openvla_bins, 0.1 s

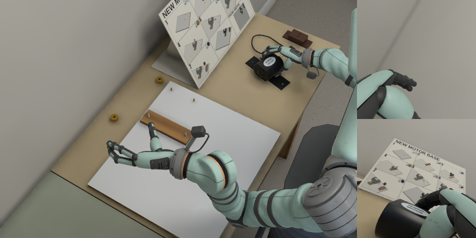R 307 -181 1719, -66 46 60, -59 -80 -4, 61, tips 12 1 105, 18 74 105, 4 75 105. L -102 37 1102, -52 -59 62, 85 -42 32, 81, tips 13 10 103, 18 -89 104, 3 -89 105. Base. Camera 1336, 0 -58 -82

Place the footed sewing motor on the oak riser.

128 124 122 128 128 128 145 128 128 128 128 128 128 128 128 128 128 128 128 128 128 128 255 128 128 128 128 128 128 128 128 128 128 128 128
